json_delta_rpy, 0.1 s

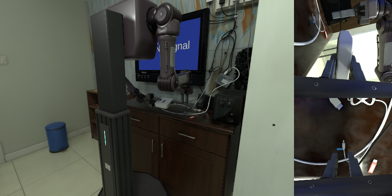R 446 -149 866, 8 1 -100, 8 -100 0, 21. L 350 11 868, 0 -100 1, -31 1 95, 27. Base. Camera -547 -613 1145, 74 63 -22, 64 -77 -2

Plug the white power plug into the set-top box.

{"right": {"position": {"x": 0.1, "y": 0.1, "z": -4.4}, "rotation": {"roll": 0.0, "pitch": 0.9, "yaw": -0.3}}, "left": {"grip": 0.00}}
